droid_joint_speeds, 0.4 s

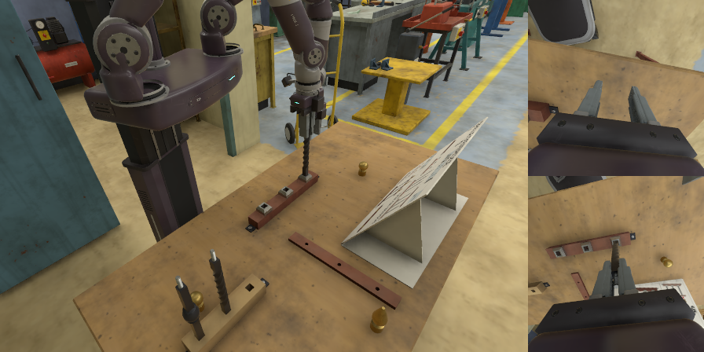R joints -43 39 28 84 -1 28 62, 374 98 209, 1 0 -100, 33 94 1, 14. L joints 30 50 43 88 -22 -1 -27, 330 342 67, 0 -1 -100, 33 94 -1, 48. Torso joints 879. Base. Camera 588 -657 629, -35 72 -60, 92 40 -5

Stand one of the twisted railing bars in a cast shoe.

[0.00, 0.06, 0.02, -0.03, 0.00, -0.04, 0.00, 1.00, 0.00, 0.00, 0.00, 0.00, 0.00, 0.00, 0.00, 0.49, 0.000, 0.000, 0.000, 0.000]
